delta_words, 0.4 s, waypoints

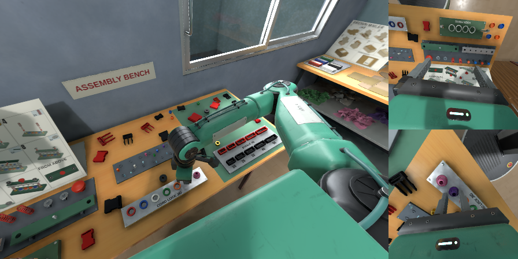R -27 530 245, 0 100 -1, -7 -1 -100, 28. L -503 285 55, 1 100 -1, -91 0 -42, 110. Base. Camera 570, 0 74 68, 100 0 0

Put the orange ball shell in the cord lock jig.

R left 18 up 20 away 67 ccw 4 L right 0 B500500500
